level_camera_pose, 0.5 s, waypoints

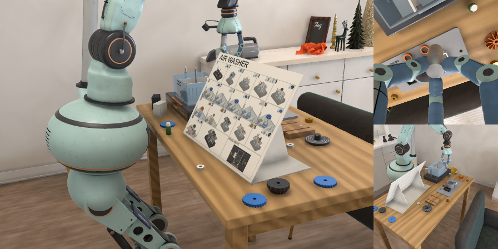R 155 284 1567, 2 100 0, 60 -1 80, 19, tips 0 -18 146, 15 8 146, -15 9 146. Base. Camera 496, -1 34 94, 100 4 0
R539571642502600500560499580019t500500500i500500500m500500500 B500500500

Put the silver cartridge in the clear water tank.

R515572626501600500555499584004t500507497i493496496m507494496
